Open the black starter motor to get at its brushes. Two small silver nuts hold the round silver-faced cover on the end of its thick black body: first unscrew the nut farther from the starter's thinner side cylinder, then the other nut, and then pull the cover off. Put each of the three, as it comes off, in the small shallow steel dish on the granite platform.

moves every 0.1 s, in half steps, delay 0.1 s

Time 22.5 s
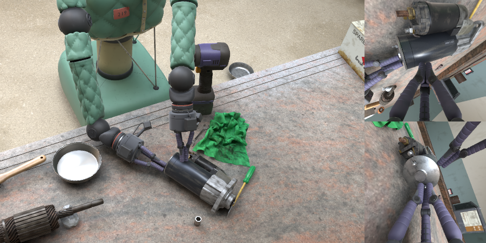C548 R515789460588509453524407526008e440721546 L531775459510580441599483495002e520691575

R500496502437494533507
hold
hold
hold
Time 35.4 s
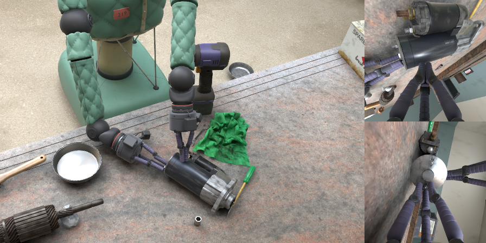C548 R515789460588509453538429559015e440722547 L531775459510580441599484495002e520691575

R498496504603510445500
R498496502622512435500
R500496502626512433500
R500496502628512433500
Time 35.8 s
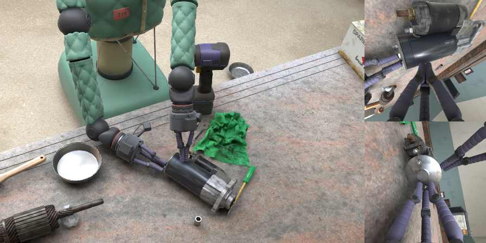C548 R515789460588509453511401503015e439719543 L531775459510580441599484495002e520691575

R500498502628512433500
R502496500628514433500
R504496500605512445485
R504496500563506467500
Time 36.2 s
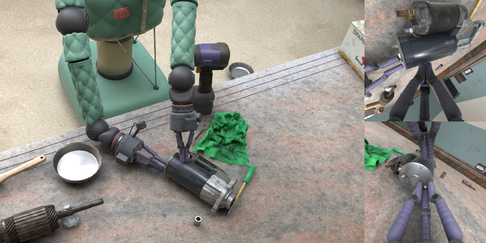C548 R515789460588509453471431434015e439717540 L531775459510580441599484495002e520691575

hold
hold
hold
hold
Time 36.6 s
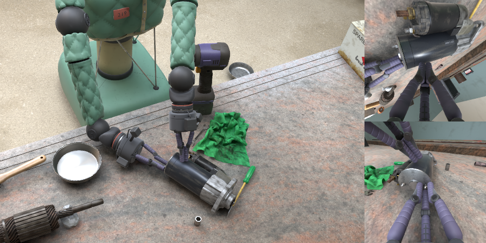C548 R515789460588509453464447423010e439717540 L531775459510580441599484495002e520691575

hold
hold
R500496502475498513500
R500496502435494535500
